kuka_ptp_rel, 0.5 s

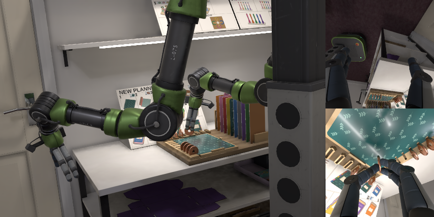R joints -5 6 95 -20 -70 -121, 577 -185 879, 12 24 -96, -68 73 9, 0, tips 0 -8 144, 12 8 146, -12 8 146. L joints 38 9 94 34 -79 143, 493 441 893, -2 -21 -98, 100 -7 0, 126, tips 0 75 145, 12 -74 147, -12 -74 147. Torso joints 696. Base. Camera -581 830 1295, 78 -59 -21, -61 -79 -8

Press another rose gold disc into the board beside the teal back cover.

R: PTP_REL {A1 0.29, A2 -3.66, A3 4.34, A4 12.65, A5 3.26, A6 -21.94}
